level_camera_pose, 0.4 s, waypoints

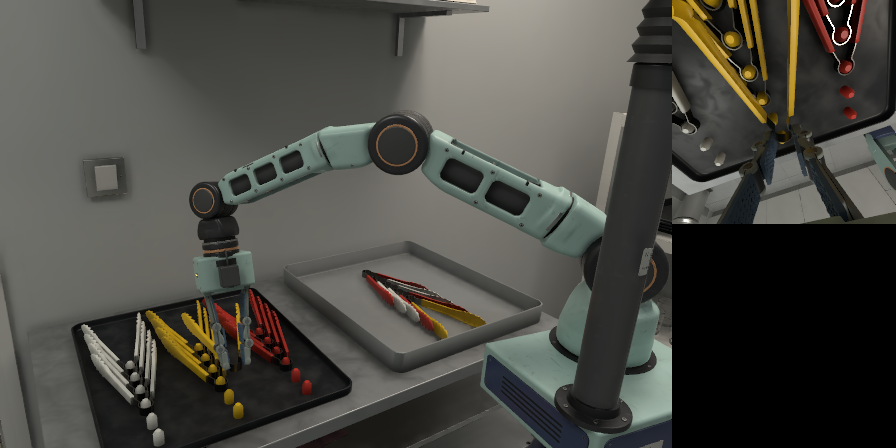R -168 521 827, 15 95 -27, 90 -2 43, 25. Base. Camera 614, 1 31 95, 100 -3 0
R458630457515595473590498543025 B500500500

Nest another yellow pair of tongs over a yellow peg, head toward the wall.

R456634452516595474586499551000
